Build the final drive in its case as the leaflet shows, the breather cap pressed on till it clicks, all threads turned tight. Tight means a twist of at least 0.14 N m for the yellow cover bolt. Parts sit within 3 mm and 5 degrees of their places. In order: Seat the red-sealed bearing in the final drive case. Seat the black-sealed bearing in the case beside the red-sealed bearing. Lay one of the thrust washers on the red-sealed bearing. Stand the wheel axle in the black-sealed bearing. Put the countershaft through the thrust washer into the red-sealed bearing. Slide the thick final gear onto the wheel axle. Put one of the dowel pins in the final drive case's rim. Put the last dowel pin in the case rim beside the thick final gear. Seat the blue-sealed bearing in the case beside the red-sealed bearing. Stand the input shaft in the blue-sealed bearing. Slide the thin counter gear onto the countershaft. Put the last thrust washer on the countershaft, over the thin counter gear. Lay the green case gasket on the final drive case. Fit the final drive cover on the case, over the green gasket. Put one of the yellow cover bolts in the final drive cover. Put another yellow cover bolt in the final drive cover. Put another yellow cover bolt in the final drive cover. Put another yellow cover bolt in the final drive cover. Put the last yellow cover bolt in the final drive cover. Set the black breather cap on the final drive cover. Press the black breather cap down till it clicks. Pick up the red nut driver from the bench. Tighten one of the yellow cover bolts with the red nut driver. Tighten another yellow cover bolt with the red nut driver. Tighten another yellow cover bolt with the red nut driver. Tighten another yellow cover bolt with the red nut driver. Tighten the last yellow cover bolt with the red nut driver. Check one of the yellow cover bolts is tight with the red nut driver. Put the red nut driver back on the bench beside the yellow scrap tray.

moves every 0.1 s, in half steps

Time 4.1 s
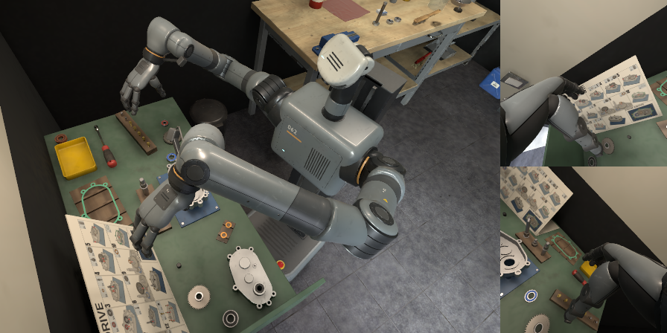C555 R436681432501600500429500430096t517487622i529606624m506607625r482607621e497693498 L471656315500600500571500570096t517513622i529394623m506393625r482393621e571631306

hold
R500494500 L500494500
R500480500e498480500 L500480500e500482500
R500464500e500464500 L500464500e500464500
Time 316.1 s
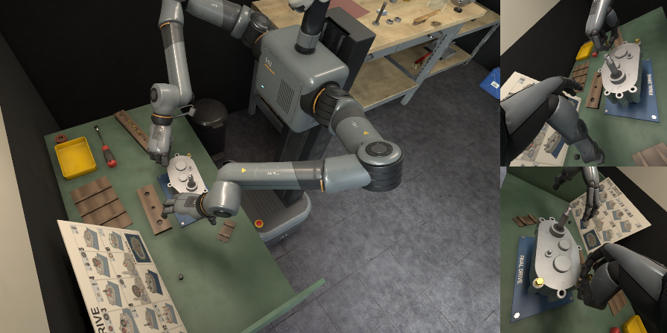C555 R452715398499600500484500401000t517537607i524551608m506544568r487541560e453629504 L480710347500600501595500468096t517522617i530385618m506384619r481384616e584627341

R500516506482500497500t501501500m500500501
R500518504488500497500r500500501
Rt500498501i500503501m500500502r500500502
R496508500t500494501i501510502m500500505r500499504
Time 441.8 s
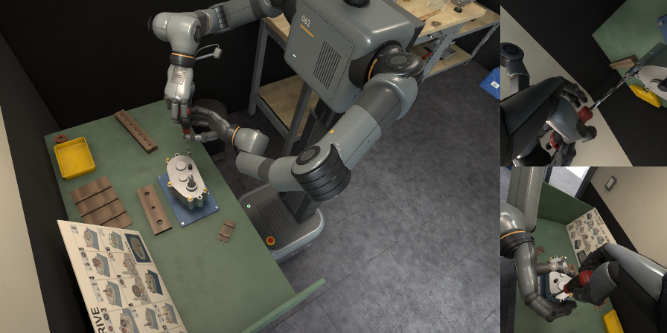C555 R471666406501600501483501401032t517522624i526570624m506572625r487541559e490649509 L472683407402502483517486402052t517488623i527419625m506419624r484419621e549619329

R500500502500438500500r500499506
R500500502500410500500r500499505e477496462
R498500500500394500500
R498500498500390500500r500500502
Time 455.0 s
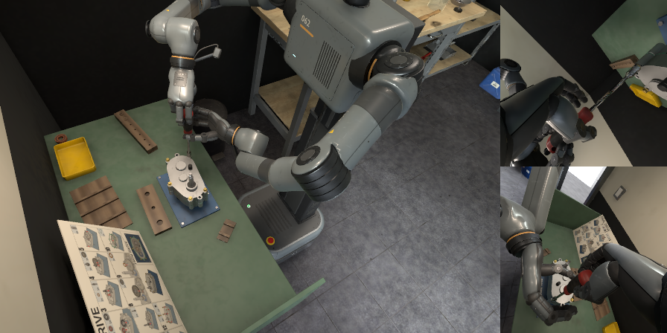C555 R472666405500600500490500401025t517526624i525566625m506569625r487542557e483634514 L472683406402502482517486402052t517488623i527419625m506419624r484419621e549619329

R491500507500520500500e557624458
R496500506502514500500e539576467
hold
hold
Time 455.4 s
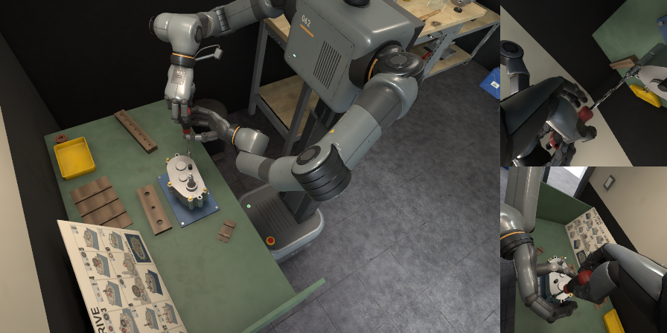C555 R471666406501600500479501402025t517526624i525566625m506569625r487542557e492651509 L472683407402502482517486402052t517488623i527419625m506419624r484419621e549619329

hold
hold
hold
Rt501510498i500495499m500494499
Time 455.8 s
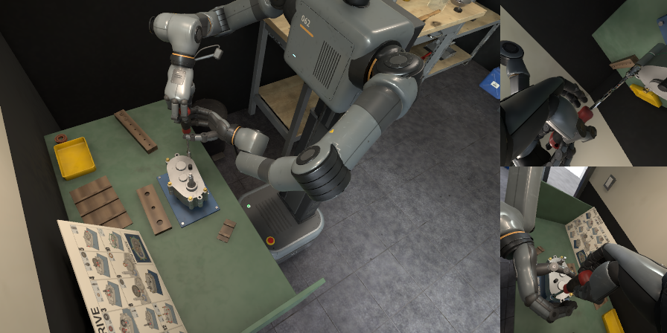C555 R471666406501600501479501402025t517526624i525566625m506569625r487542557e491651509 L472683407402502483517486402052t517488623i527419625m506419624r484419621e549619329

Rt500502500i500499500m500499500
R500500500500500500500t500499500i500501500m500501500
Rt500499500i500502500m500502500
Rt500499500i500502500m500502500
Rt500498500i500503500m500503500
Rt500497500i500503500
hold
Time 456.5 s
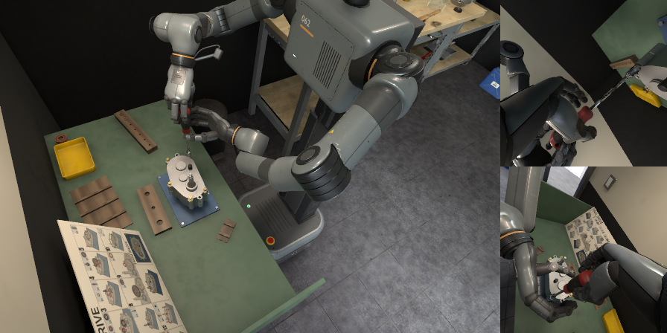C555 R471666406501600501479501402033t517522624i526570625m506573625r487542557e491651509 L472683407402502482517486402052t517488623i527419625m506419624r484419621e549619329

Rt500499500i500502500m500499500r500499505
hold
R500500500500492500500t500501500m500498500r500500506
R500500502500470500500i500500499r500499505
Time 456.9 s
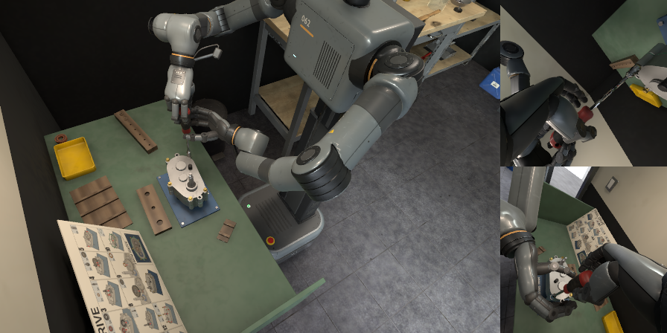C555 R471666406501600501485501401034t517522624i526572625m506572625r487541563e491651509 L472683407402502482517486402052t517488623i527419625m506419624r484419621e549619329

R500500502500442500500t500501499r500499504
R500500502500416500500r500499503
R498500500500398500500e468490447
R498500500500390498500
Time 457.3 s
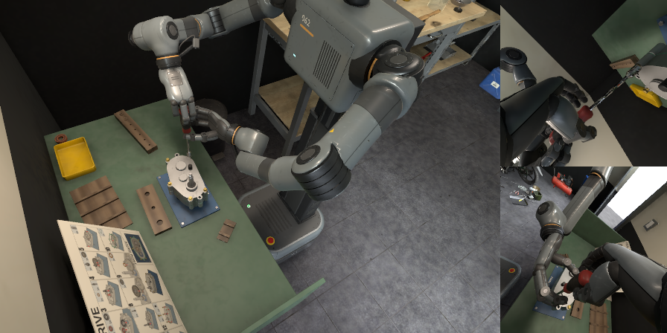C555 R471666407501600501549500413032t517523623i526572624m506571625r487540566e487649502 L472683407402502482517486402052t517488623i527419625m506419624r484419621e549619329

R498500498500388498500
R500500498500388500500e449452430
R502498498500390500500e442424440
R498498500500390500500e442404442
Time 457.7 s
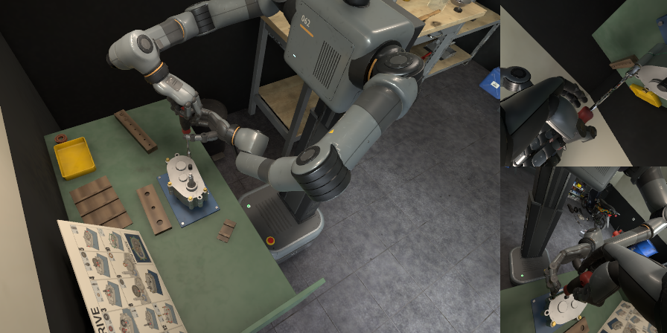C555 R471666407501600500598499479032t517522623i526572624m506571625r487540566e476639488 L472683407402502482517486402052t517488623i527419625m506419624r484419621e549619329

R496500502500398500500e454406442
R498500502500420500500e471426454
R500498500500448500500t500503500i500497500m500495499e484452467
R500498500500476500500t500504500m500494499
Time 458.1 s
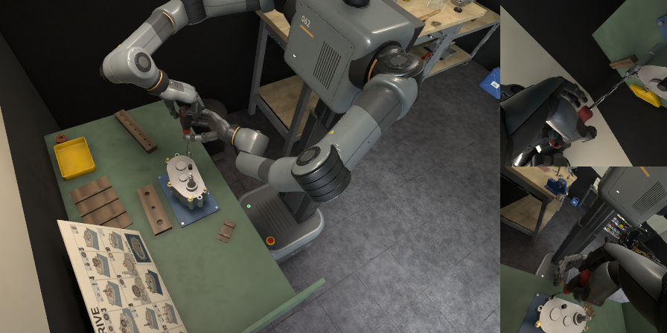C555 R470666407501600500595499530030t517523623i526570624m506570625r487540566e469623478 L472683406402502482517486402052t517488623i527419625m506419624r484419621e549619329

Ri500497500
Rt500499500i500497500m500500499
R500500500500500500500i500497501
Ri500497501
